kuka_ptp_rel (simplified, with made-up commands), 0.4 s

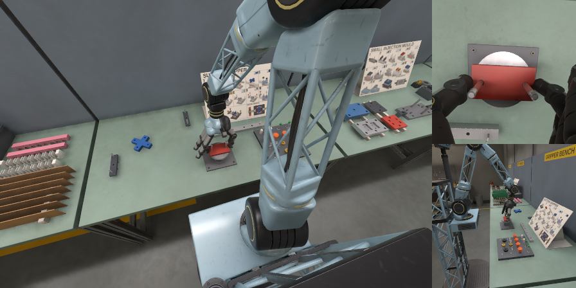R joints 12 15 18 132 -3 47 -81, 449 35 96, -24 2 -97, 3 100 1, 93, tips 0 -60 175, 30 106 172, 0 56 178, -30 106 172. Torso joints 464. Base. Head -17 54. Camera 10 182 756, 56 -17 -81, -29 -96 0

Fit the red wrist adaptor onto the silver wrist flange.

PTP_REL {A1 -0.08, A2 0.45, A3 -0.07, A4 0.09, A5 -0.18, A6 -0.50, A7 0.15}
GRIP(78.2)
SET_thumb({thumb_x 0.0, thumb_y -1.4, thumb_z 1.9})
SET_middle({middle_x 0.0, middle_y 5.3, middle_z 4.1})
